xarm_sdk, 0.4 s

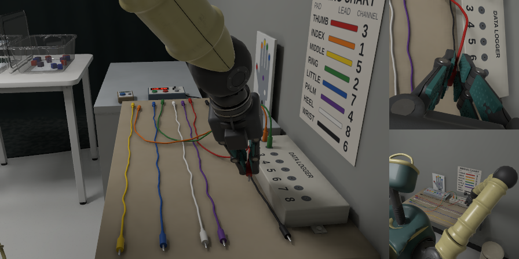R 756 59 902, 23 46 -86, 97 -12 19, 10. Base. Camera 718 -573 1219, -9 92 -38, 100 10 0
arm.set_servo_cartesian([755.8, 58.6, 902.0, 167.4, -28.4, 89.2])
arm.set_gripper_position(78)
base.move(0.0, 0.0, 0.0)

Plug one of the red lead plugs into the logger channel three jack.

arm.set_servo_cartesian([771.1, 102.6, 909.1, 162.5, -44.3, 84.2])
arm.set_gripper_position(0)
